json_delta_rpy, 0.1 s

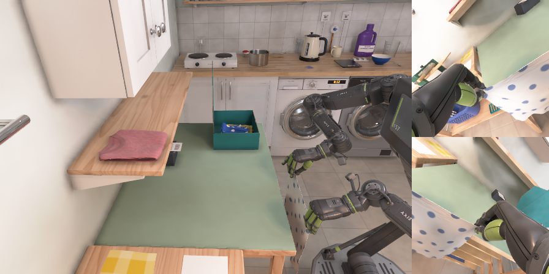R 433 -59 906, 34 0 -94, 94 -1 34, 0, tips 15 43 124, 22 50 126, 5 47 126, -12 47 122, -28 87 110. L 434 199 902, 33 1 -94, -94 -1 -33, 0, tips 14 -42 122, 22 -48 125, 5 -46 125, -13 -47 121, -28 -49 109. Base. Camera 727 852 1625, 6 -86 -51, -100 -5 -3

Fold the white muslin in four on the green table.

{}
